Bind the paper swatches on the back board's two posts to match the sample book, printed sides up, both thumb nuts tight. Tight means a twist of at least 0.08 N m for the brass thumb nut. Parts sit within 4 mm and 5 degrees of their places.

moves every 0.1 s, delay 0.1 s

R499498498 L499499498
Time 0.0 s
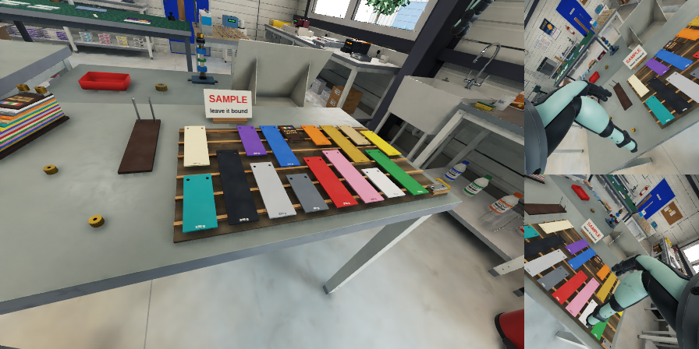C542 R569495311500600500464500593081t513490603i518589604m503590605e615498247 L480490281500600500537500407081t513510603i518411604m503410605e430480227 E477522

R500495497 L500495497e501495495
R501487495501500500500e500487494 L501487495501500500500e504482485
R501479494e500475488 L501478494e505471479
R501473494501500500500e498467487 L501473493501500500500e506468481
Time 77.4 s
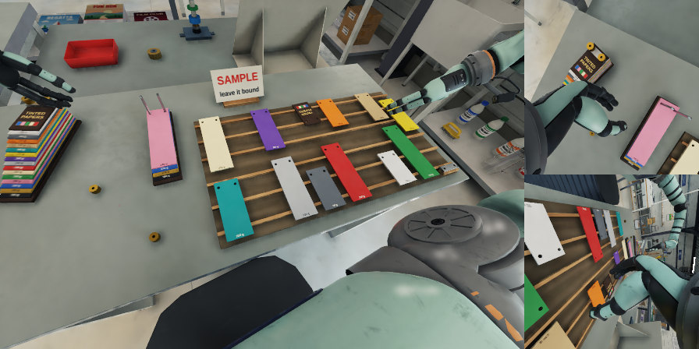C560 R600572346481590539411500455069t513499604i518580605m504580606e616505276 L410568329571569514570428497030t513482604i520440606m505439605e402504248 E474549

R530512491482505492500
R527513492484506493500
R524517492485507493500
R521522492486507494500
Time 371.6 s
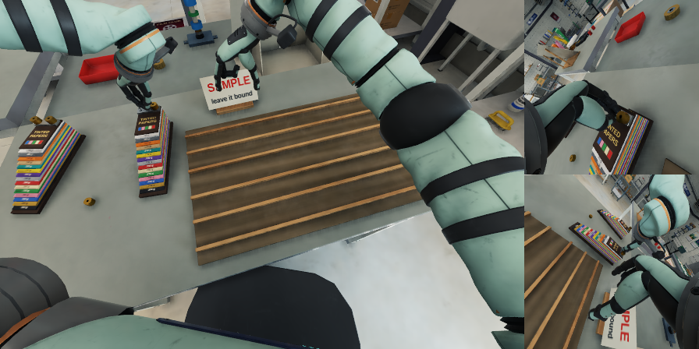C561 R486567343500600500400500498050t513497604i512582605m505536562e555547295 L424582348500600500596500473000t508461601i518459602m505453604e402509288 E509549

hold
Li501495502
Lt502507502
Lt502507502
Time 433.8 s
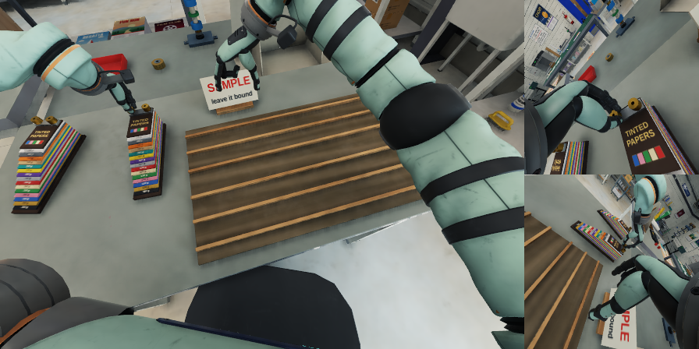C561 R486567344500600500400500498050t513497604i512582605m505536562e555547295 L413582346499600500533500406007t512471604i519454604m505448605e380518264 E509549

Lt498492497m500505498
Lt498493498i500499500
Lt499495499m500504499
Lt500498499m500501499
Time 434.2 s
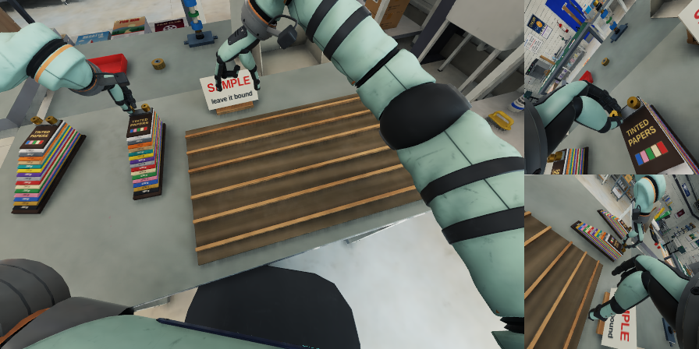C561 R486567344500600500400500498050t513497604i512582605m505536562e554547295 L413582346499600500532500405009t511472604i519453604m505448605e379518264 E509549

Lt501500500m500499500
Lt500501500i500499500m500498500
Lt500501500i500498500m500498500
Lt500502500i500497500m500497500
Lt500503499i500496500m500497500
Lt500503499m500498500
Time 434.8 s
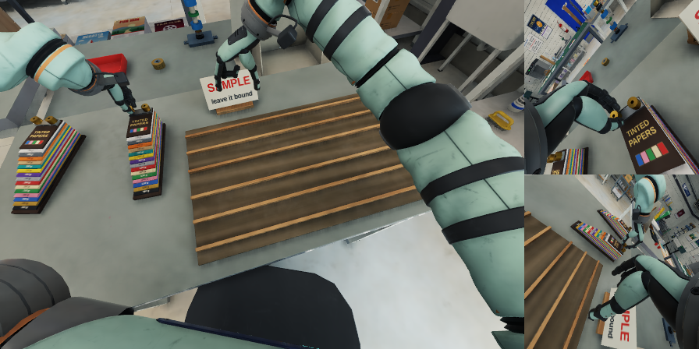C561 R486567343500600500400500498050t513497604i512582605m505536562e555547295 L413582346500600500532500405016t512475604i519450604m505444605e379518264 E509549

Lt500502500i500495500
Li501495501
Lt501501501
Li500497501
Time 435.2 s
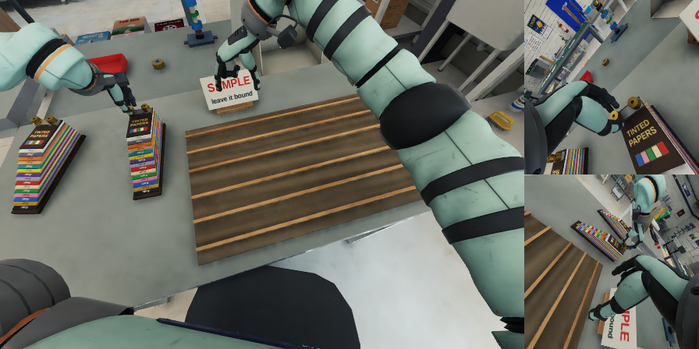C561 R486567343500600500400500498050t513497604i512582605m505536562e555547295 L413582346500600500532500405021t512478604i520445605m505443605e379518264 E509549

L501497499
L501494499500494500500i500499500
L501490499500485500500
L501491499500469500500e515489522
L502493499500454500500
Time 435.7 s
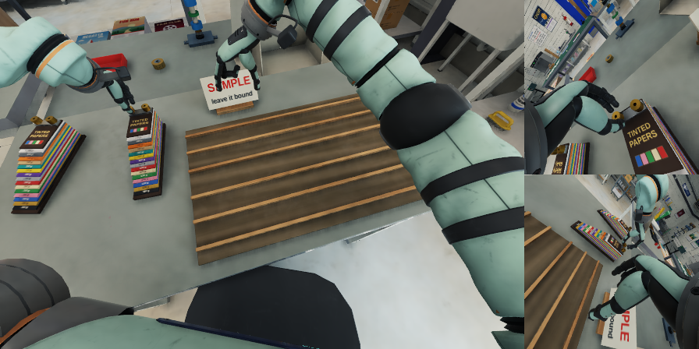C561 R486567343500600500400500498050t513497604i512582605m505536562e555547295 L413579346500600499548499413022t513478604i520443605m505443605e382516268 E509549

L502495499500448501500
L502498500500447501500
L501498500500447501500
L501498499500447501500
